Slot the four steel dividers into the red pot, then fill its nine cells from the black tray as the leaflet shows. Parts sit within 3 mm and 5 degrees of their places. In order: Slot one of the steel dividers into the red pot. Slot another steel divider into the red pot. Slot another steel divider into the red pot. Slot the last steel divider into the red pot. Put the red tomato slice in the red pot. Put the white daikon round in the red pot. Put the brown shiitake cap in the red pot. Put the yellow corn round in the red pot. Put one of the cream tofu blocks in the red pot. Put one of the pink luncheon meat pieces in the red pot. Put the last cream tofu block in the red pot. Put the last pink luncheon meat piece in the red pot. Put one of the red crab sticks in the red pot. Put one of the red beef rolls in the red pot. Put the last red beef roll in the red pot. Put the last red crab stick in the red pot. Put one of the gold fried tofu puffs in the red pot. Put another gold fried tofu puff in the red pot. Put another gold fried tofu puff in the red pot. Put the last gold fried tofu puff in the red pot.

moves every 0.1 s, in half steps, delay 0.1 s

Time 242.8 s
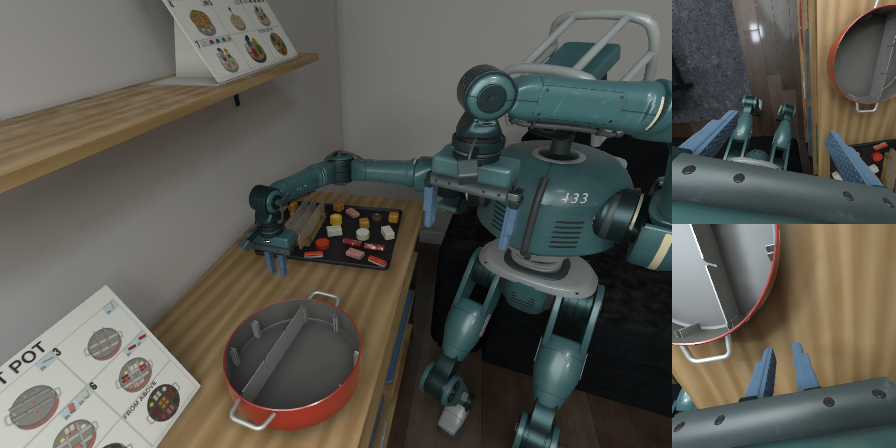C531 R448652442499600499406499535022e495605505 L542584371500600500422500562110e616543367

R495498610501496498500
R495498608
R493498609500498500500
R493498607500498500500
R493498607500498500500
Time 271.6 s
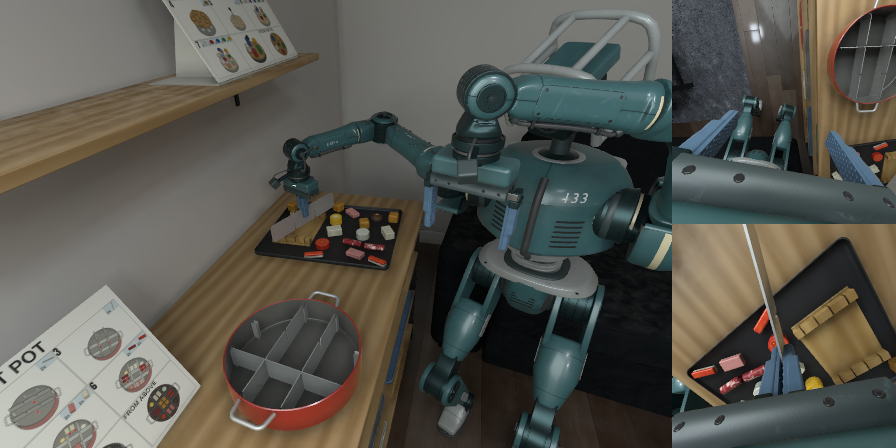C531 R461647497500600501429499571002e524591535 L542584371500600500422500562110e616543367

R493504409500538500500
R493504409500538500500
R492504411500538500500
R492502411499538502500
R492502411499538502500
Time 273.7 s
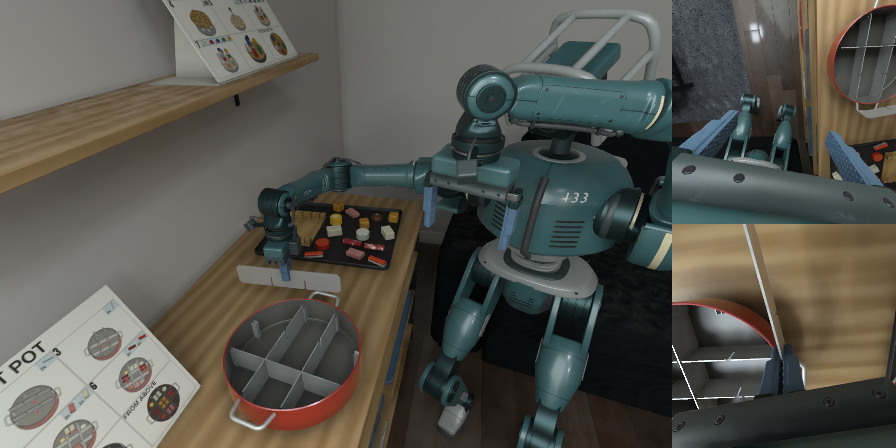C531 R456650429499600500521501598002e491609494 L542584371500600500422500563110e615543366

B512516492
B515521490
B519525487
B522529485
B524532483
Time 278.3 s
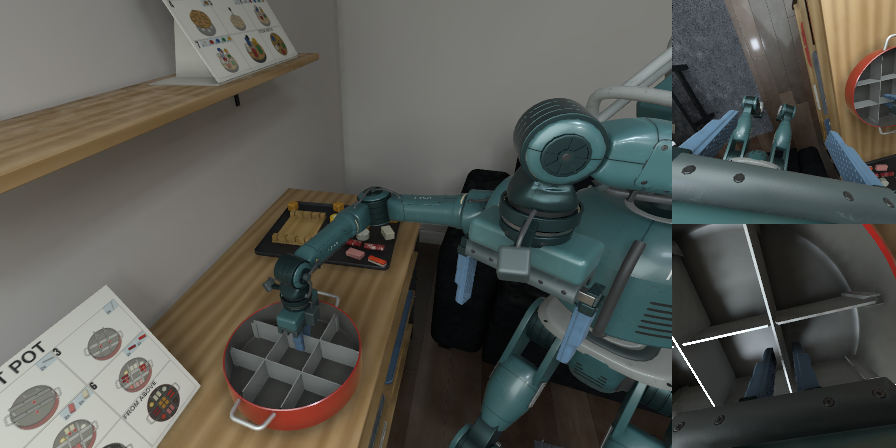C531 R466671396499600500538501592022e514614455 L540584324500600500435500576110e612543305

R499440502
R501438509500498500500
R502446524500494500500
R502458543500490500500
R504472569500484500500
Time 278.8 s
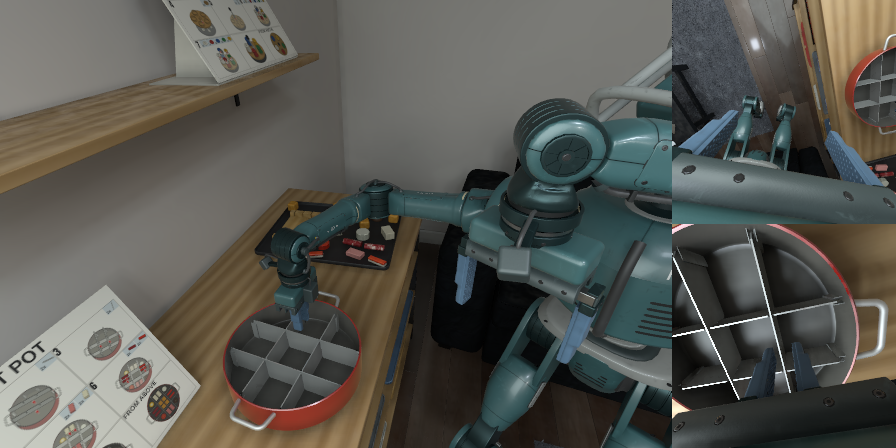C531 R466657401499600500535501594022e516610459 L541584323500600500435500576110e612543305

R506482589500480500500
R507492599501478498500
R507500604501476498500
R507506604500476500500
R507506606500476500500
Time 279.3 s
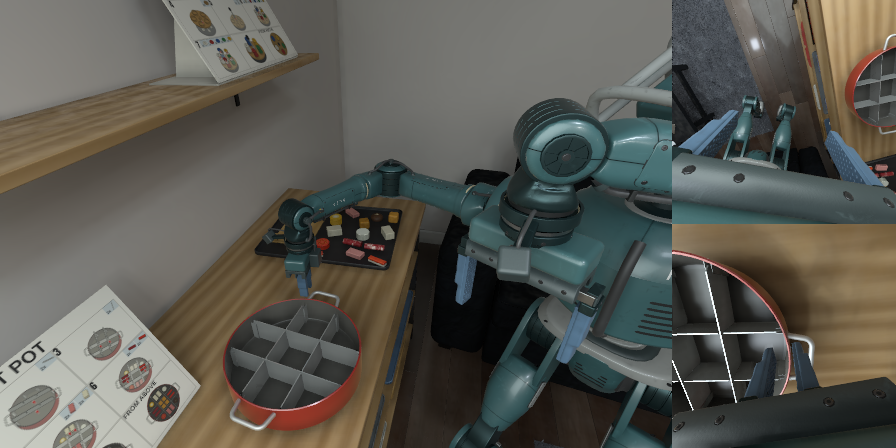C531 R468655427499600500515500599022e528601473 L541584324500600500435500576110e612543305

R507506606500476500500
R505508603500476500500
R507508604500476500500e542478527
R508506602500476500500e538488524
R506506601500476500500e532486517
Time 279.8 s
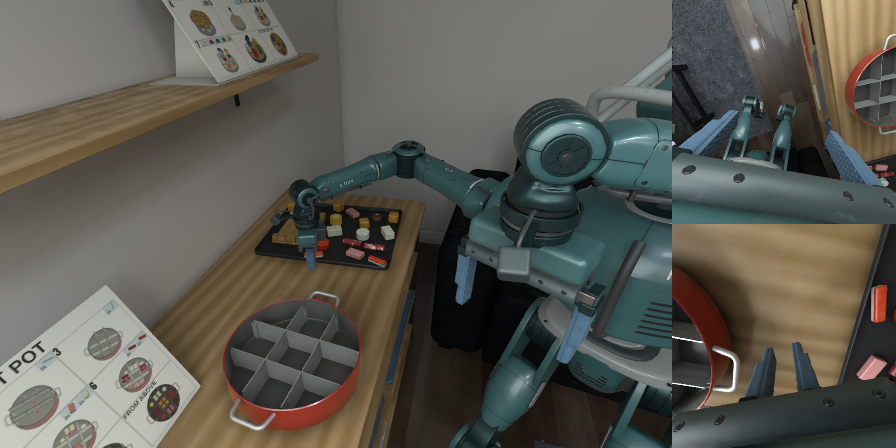C531 R470657456499600500492500600022e541594482 L541584324500600500435500576110e612543305

R505508603500476500500e527486513
R507508604502476501500
R507508604502476501500
R507508604500476500500
R506508601500476500500
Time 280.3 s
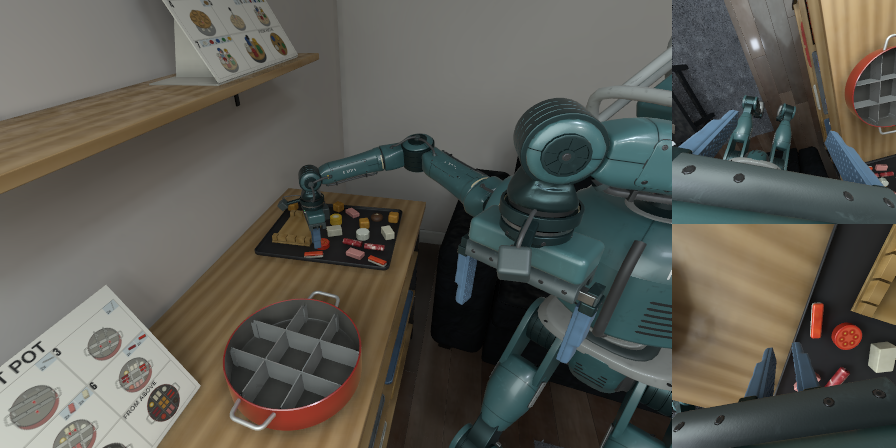C531 R471659484500600500471500596022e546591484 L541584324500600500435500576110e612543305

R505506597502478501500
R506506589502480501500
R505506567500484500500
R502504545500488500500
R501502522
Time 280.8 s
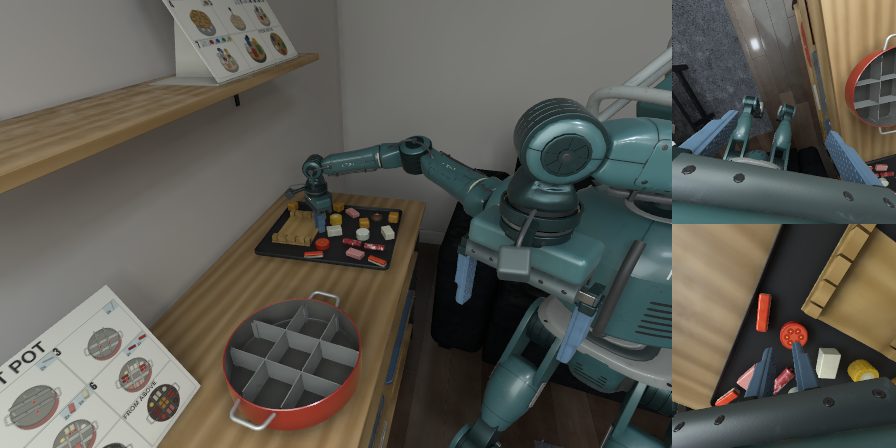C531 R472661505500600500455500589022e544593484 L541584324500600500435500576110e612543305

R500500506
hold
R500500500
R500502500500500500537
R499510502
R497520501
R497524501
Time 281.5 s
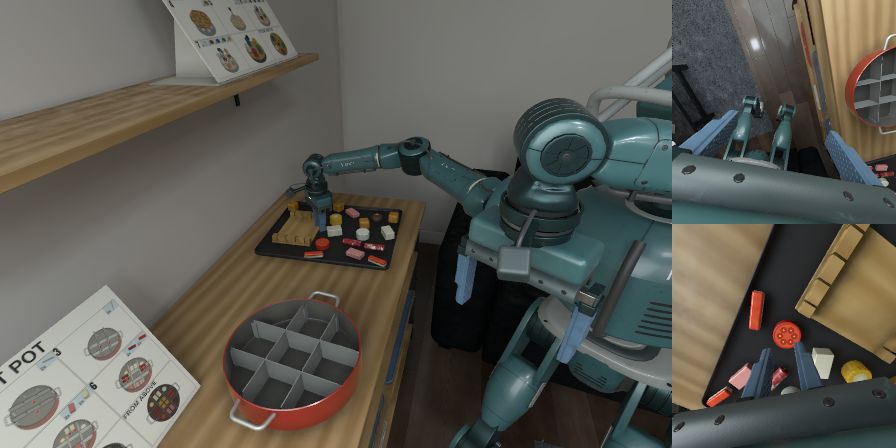C531 R472663506500600500455500589036e543594483 L541584323500600500435500576110e612543305

R499526504502500501500
R499528504
R499532502
R497540501
R497546501
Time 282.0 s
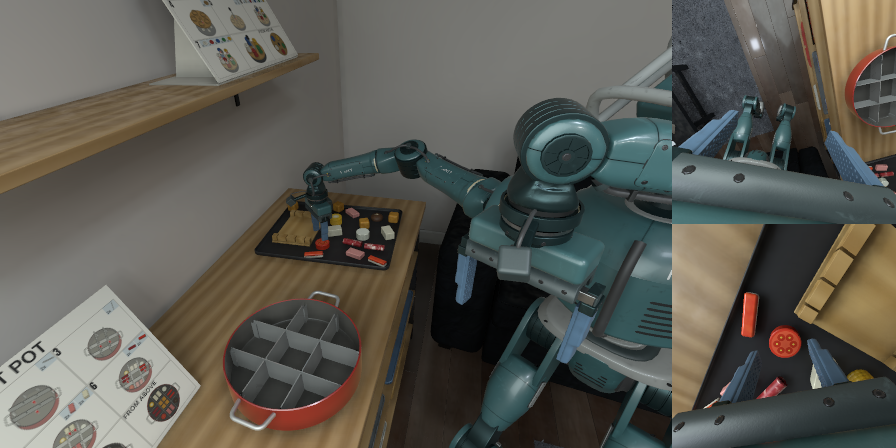C531 R472671506499600501455499589059e541596482 L541584324500600500435500576110e612543305

R500544500
R500538500
R502522501
hold
hold
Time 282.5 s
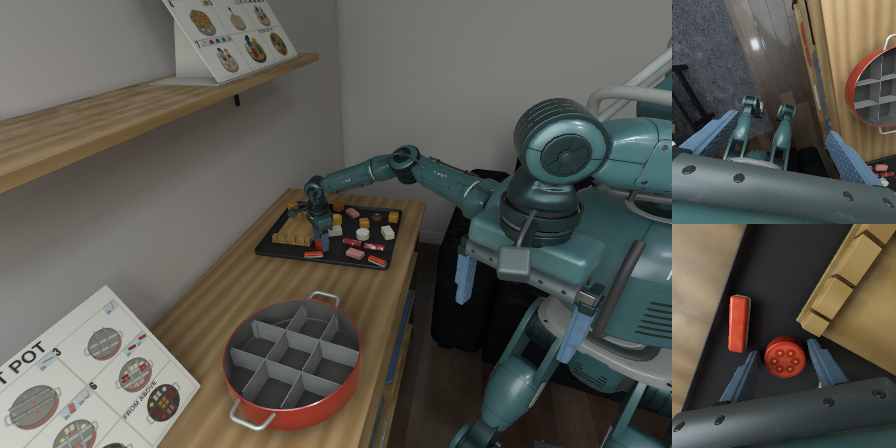C531 R472680506499600501455499589059e539598481 L540584324500600500435500576110e612543305

hold
R500500500500500500497
R500500500500500500496
R500500500500500500497
hold
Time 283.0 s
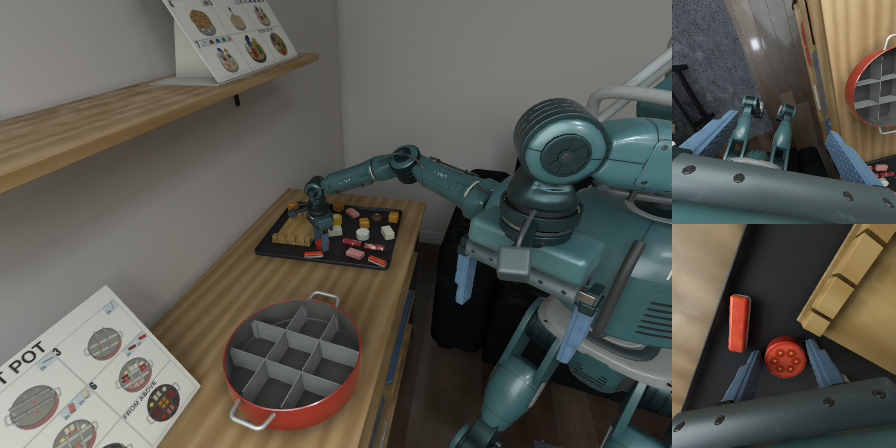C531 R472680506499600501455499589053e539598481 L541584323500600500435500576110e612543305

R500500500500500500497
hold
R500500500500500500497
hold
R500500500500500500497
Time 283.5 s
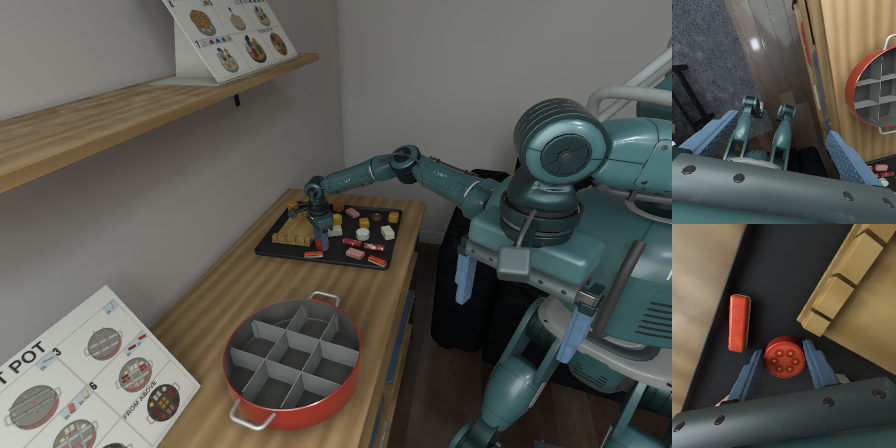C531 R472680506499600501455499589047e539598481 L541584324500600500435500576110e612543305

hold
R500496500
R500476500
R500450500
R499428496e523486512
R500416487500496500497e527484513
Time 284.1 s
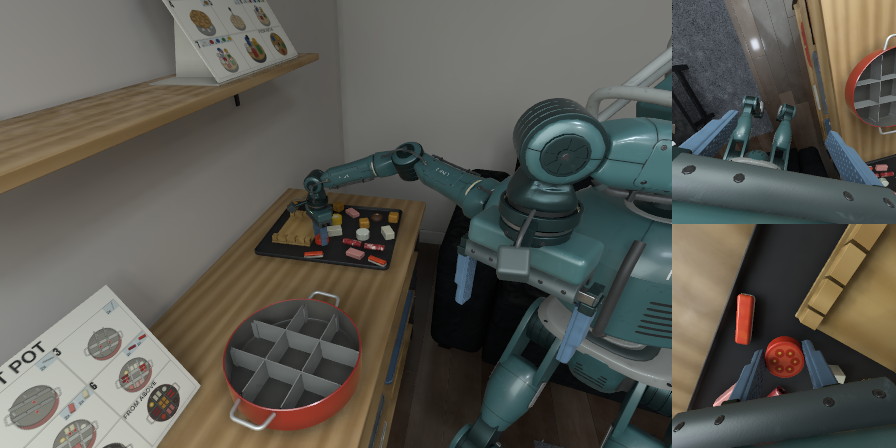C531 R472670506499600501455499589046e542596483 L541584324500600500435500576110e612543305

R501422473500492500496e528482511
R501436454500486500508
R500452430500480500500
R500466413500476500500
R500482401501472498500
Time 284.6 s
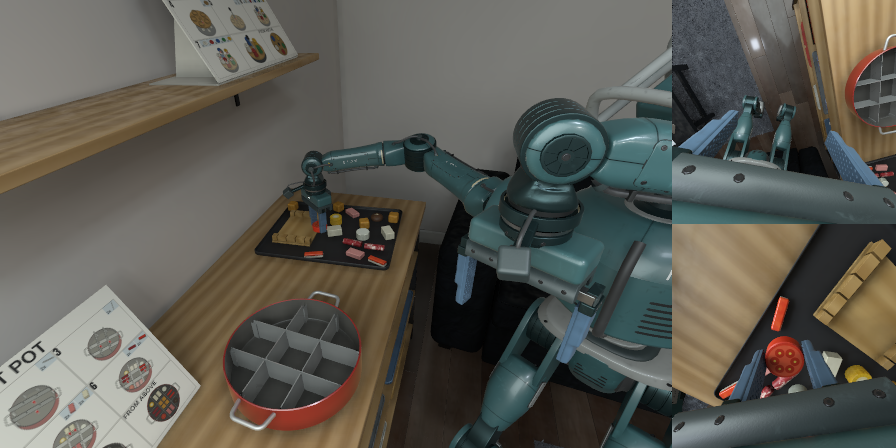C531 R472654492498600502442498581045e548591485 L541584324500600500435500576110e612543305

R500494392499470497500
R500502392498468499500
R500506392498468499500e487512496
R500506392498470499500
R500506394500470500500
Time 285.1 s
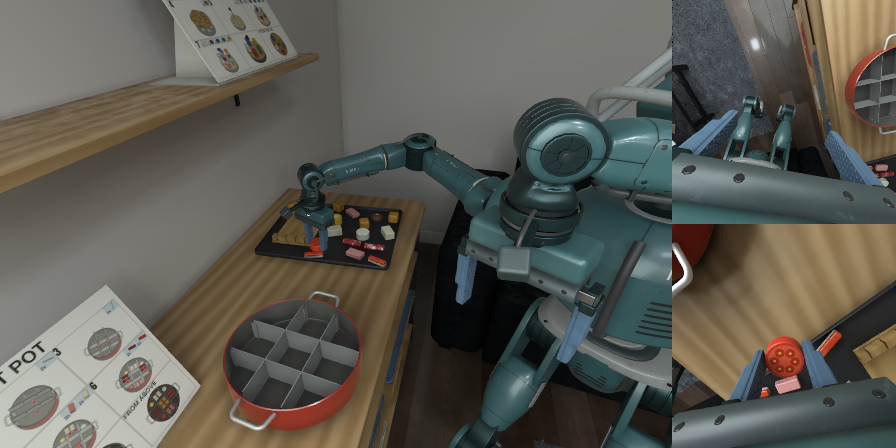C531 R472654462499600501421499561045e545592484 L541584324500600500435500576110e612543305

R500506394500468500500
R498504394500468500500
R498504392500470500500
R500506394498470499500
R500506392498470499500
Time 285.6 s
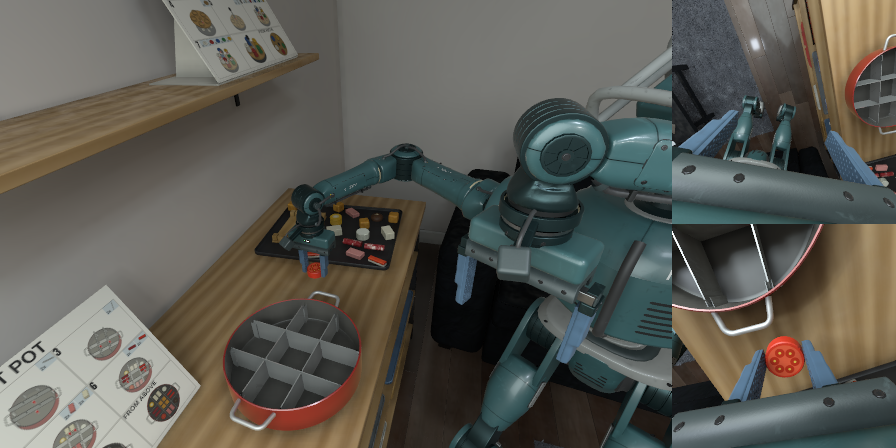C531 R472655433498600500407498536045e534597478 L541584323500600500435500576110e612543305

R500506392500468500500
R500504394500468500500
R500504392500468500500
R500506392498470499500
R498506392498470499500e449528432
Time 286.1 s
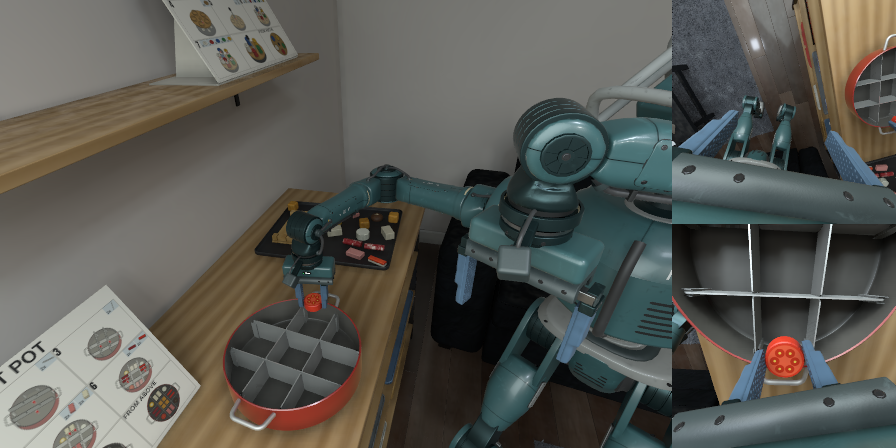C531 R473656404499600500400499507045e520607464 L541584324500600500435500576110e612543305

R498504394500470500500e452526425
R500504392499468502500e455526420
R501506391500468500500e461526415
R500506392500470500500e466520413
R500506399500472500500
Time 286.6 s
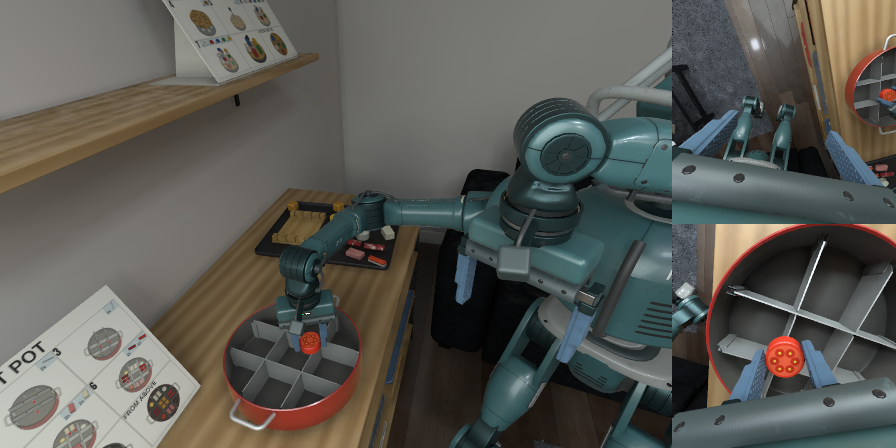C531 R473657375499600500402499478045e508614441 L541584324500600500435500576110e612542305

R499504409497474501500
R499502428497478501500
R500502451498486499500
R499502477500494500500
hold
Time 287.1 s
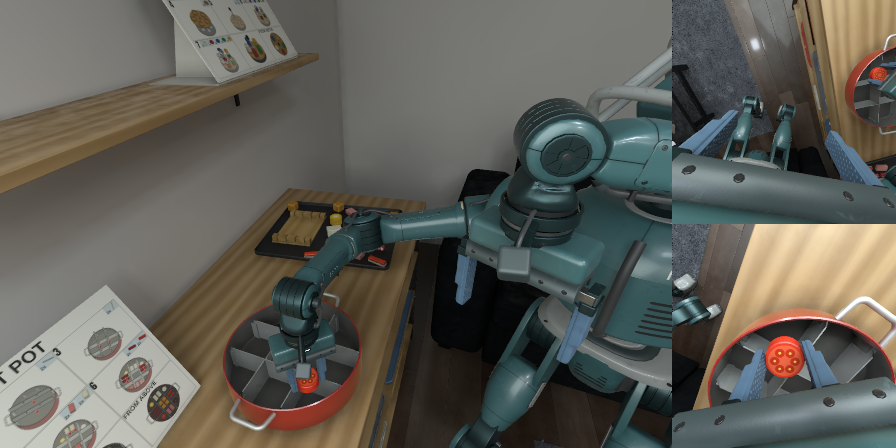C531 R473658358499600499407498462045e505616427 L541584323500600500435500576110e612543305

hold
hold
hold
R502518501
R501538503
R499550502
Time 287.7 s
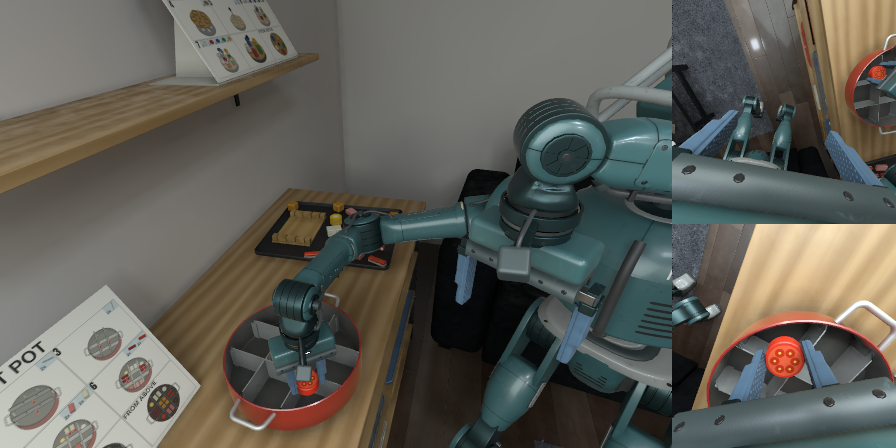C531 R473661358498600499407498463045e505617427 L541584323500600500435500576110e612543305

R500554500
R500556500
R500554500
R500546500
R500534500
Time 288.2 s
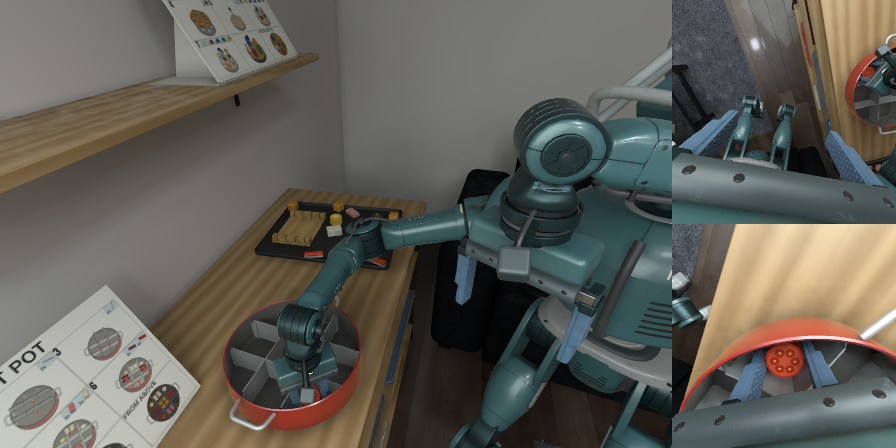C531 R473675358499600499407498462045e506622427 L541584324500600500435500576110e612543305

R500518500
hold
hold
R500500500500500500510
R500500500500500500504
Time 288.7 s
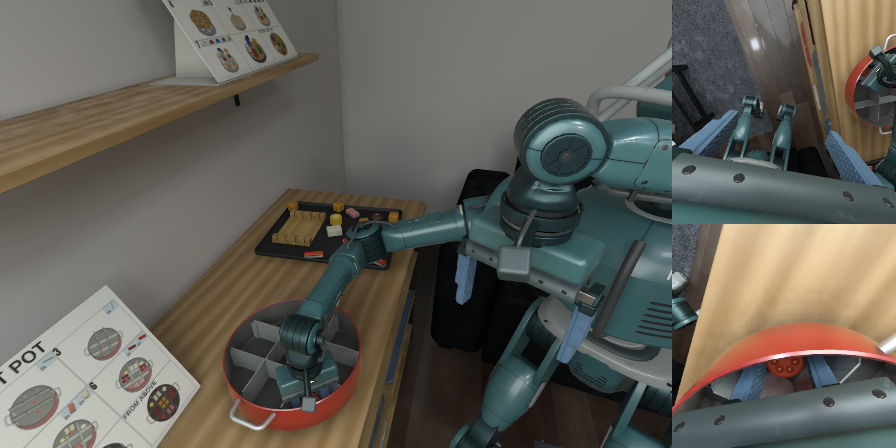C531 R473679358499600499407498462049e506623427 L541584324500600500435500576110e612543305

hold
R500500500
R500486500
R500464500
R500440500
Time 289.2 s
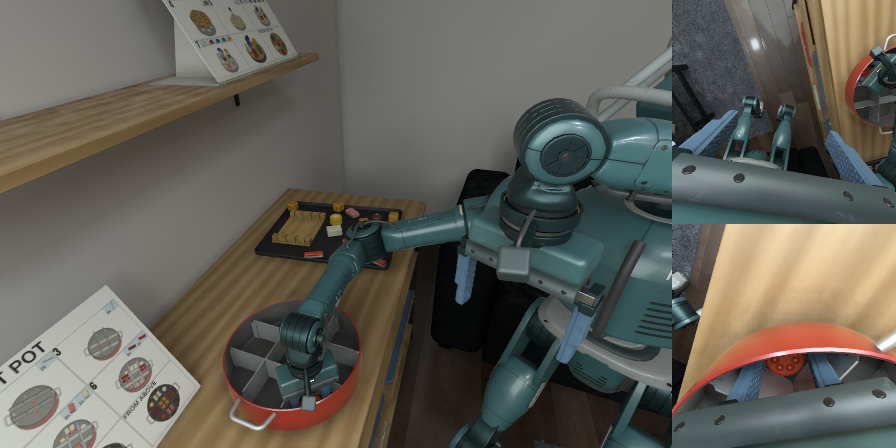C531 R473675358499600499407498462049e506622427 L541584323500600500435500576110e612543305

R500424500
R501424504
R503434516500502500500
R509450537500506500500
R514462560500510500500
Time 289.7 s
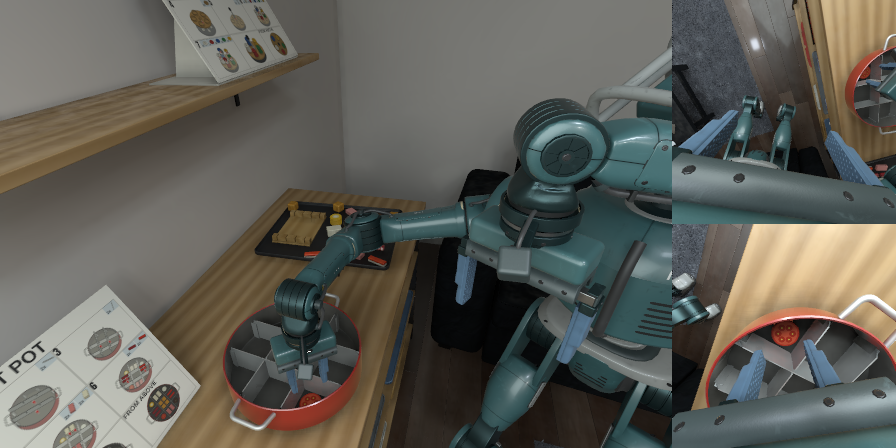C531 R474657362498600499407498464049e505615431 L541584323500600500435500576110e612543305

R517474580500514500500
R521486594501516498500
R524494603501518498500
R524502603500518500500
R524504605502518501500
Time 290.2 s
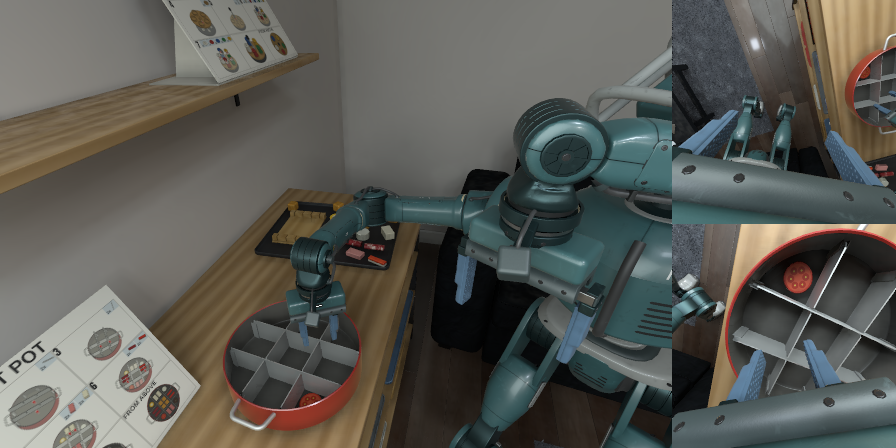C531 R479654387498600499402498479049e514610455 L541584324500600500435500576110e612543305

R524504603501518498500
R524504603501518498500
R524506603500518500500
R524506605500518500500
R524504605501518498500
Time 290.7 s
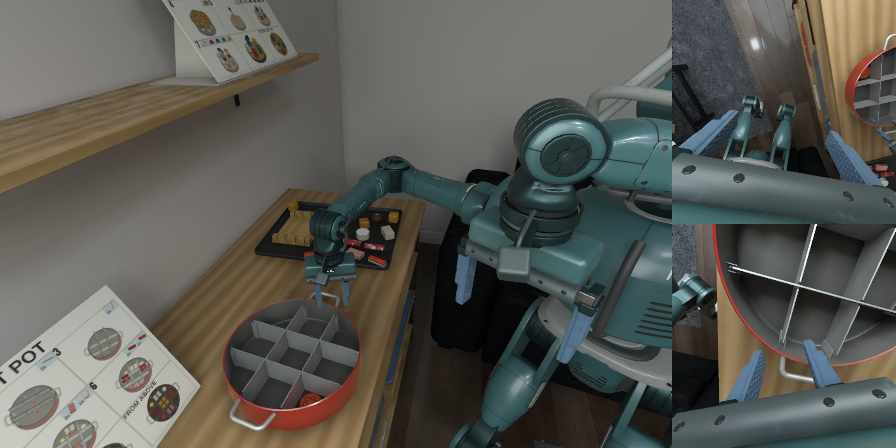C531 R486655416498600499400498496049e532598476 L541584323500600500435500576110e612543305

R524504603501518498500e575458546
R524504603500518500500e579464541
R524506603500518500500
R524506603501518498500
R524504605503518499500
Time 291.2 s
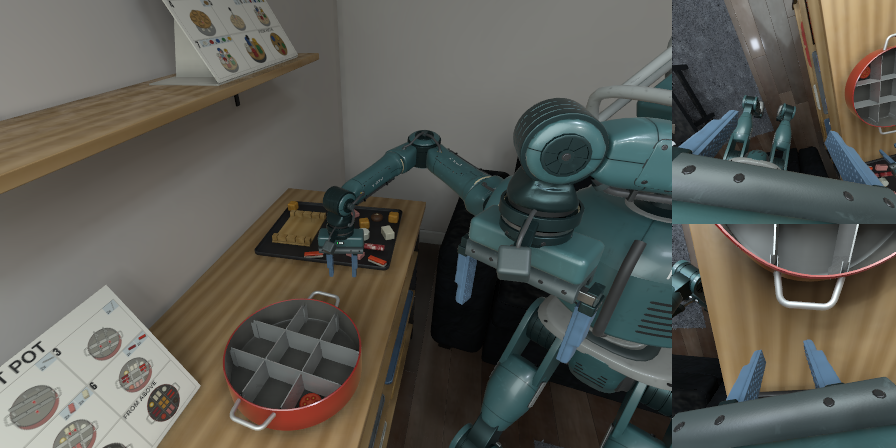C531 R492657444499600499401499513049e553588487 L541584324500600500435500576110e612542305

R524504603502518501500
R524506603500518500500
R524506605500518500500e558492511
R522504603500518500500
R524504603500518500500
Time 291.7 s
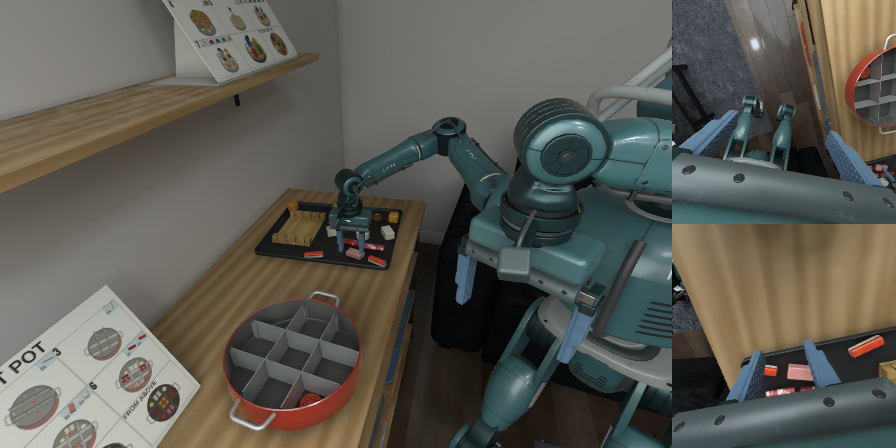C531 R498658472499600500404499529049e570583490 L541584324500600500435500576110e612542305

R524504603500518500500
R524506603500518500500
R522506603502518501500e524510504
R524504603503518499500
R523504601501516498500
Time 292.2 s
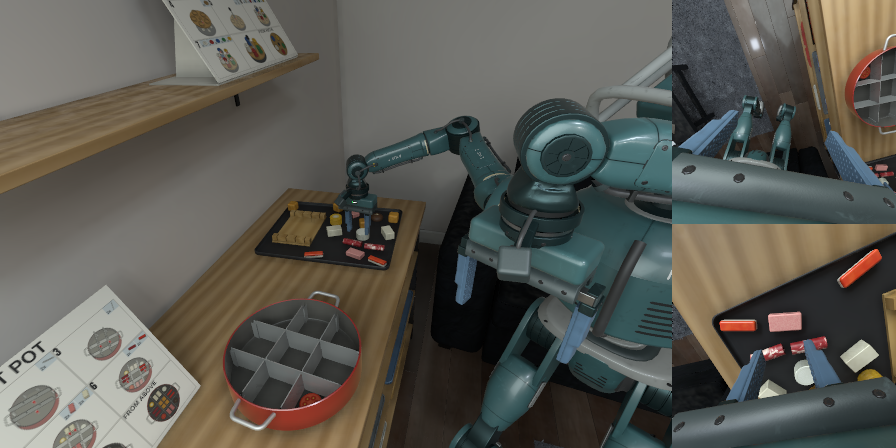C531 R505660500499600500411499545049e577584491 L541584323500600500435500576110e612543305

R522504596500516500500
R519504580500514500500
R514504558502510501500
R508502532502506501500
R502500513
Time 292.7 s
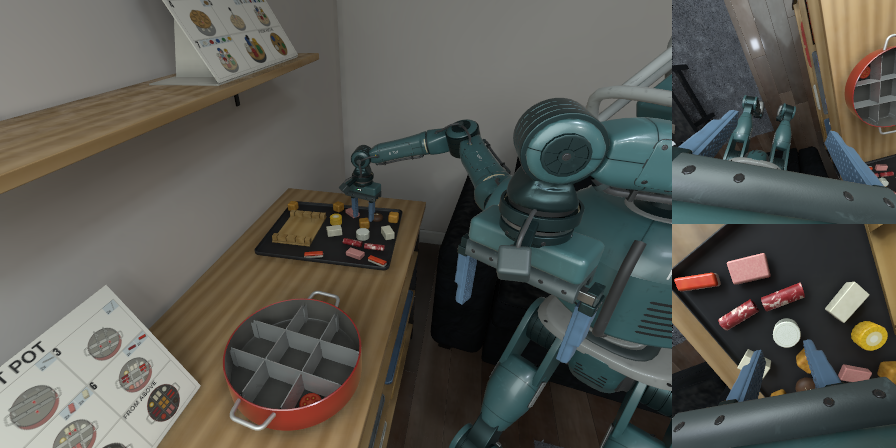C531 R509661519499600500416499555049e578586492 L541584324500600500435500576110e612543305

hold
hold
hold
R498524499500500500508
R496548499
R496562499e485530506
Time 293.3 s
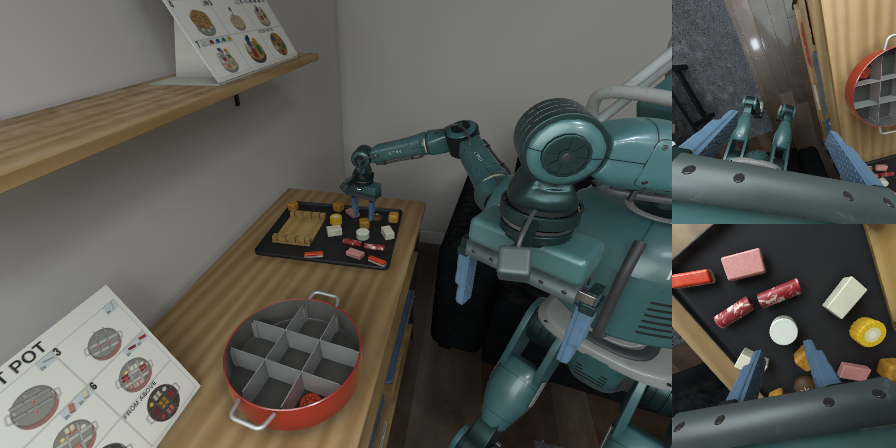C531 R509664519499600501416499555055e576588492 L541584323500600500435500576110e612543305

R498562499e485532506
R500554500500500500500e486526504
R500542500
R500524500
hold
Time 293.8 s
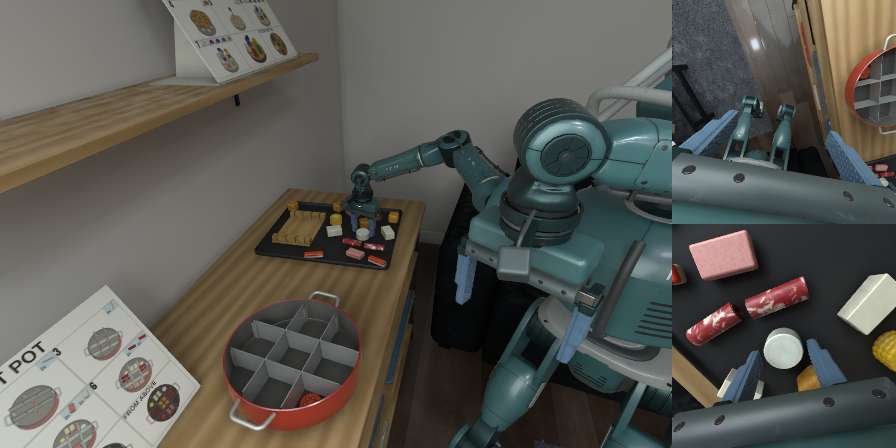C531 R508678519499600500416499555057e574594493 L541584324500600500435500576110e612543305

hold
hold
R500500500500500500497
R500500500500500500496
R500500500500500500497
hold
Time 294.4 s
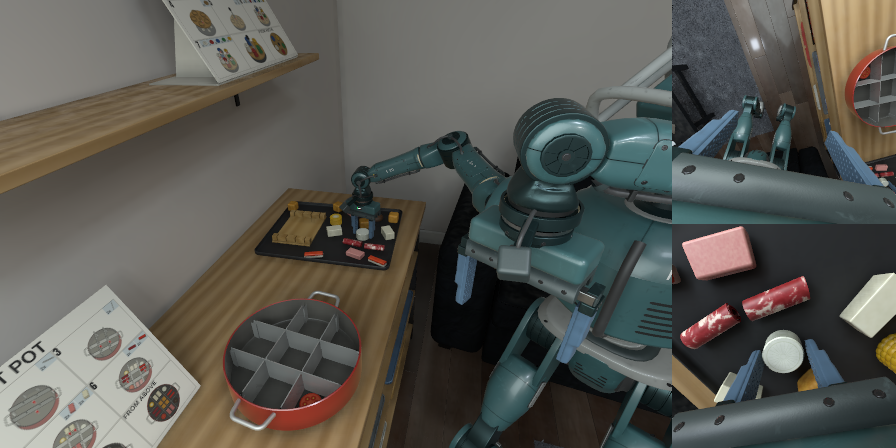C531 R508679519499600500416499555051e573594493 L541584324500600500435500576110e612543305

R500500500500500500497
hold
R500500500500500500497
hold
R500500500500500500497
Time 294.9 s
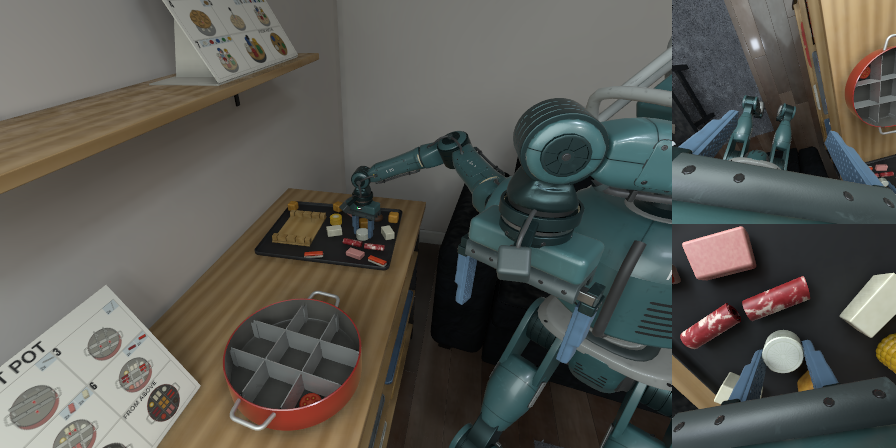C531 R508679519499600500416499555046e573594493 L541584324500600500435500576110e612543305

hold
R500486500
R500460500
R499434497
R496416492500498500500
R488414479500494500500e512470496
